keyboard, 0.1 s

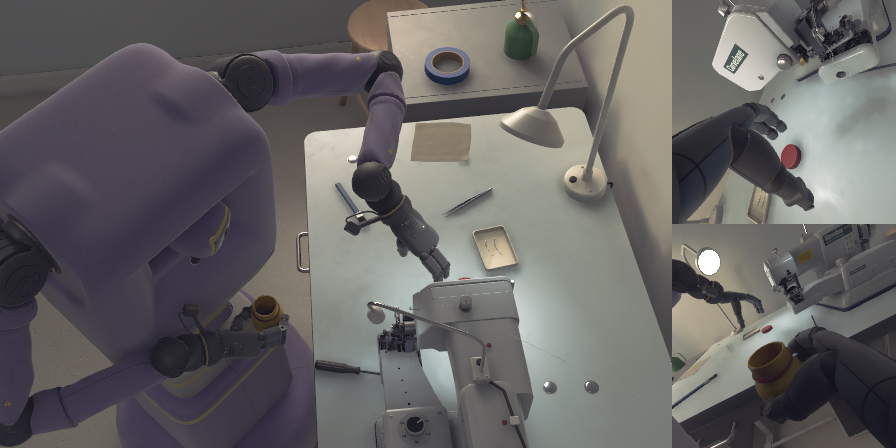R -233 1298 756, 41 39 82, 90 1 -44, 54, tips 17 6 106, 26 76 106, 7 76 106. L 67 1251 833, 16 99 5, -72 8 69, 79, tips 17 7 105, 26 -88 106, 7 -88 106. Camera 2111, -6 80 60, 100 8 0

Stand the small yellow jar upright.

R> d19 w3 x15 L> d6 f2 q3 j1
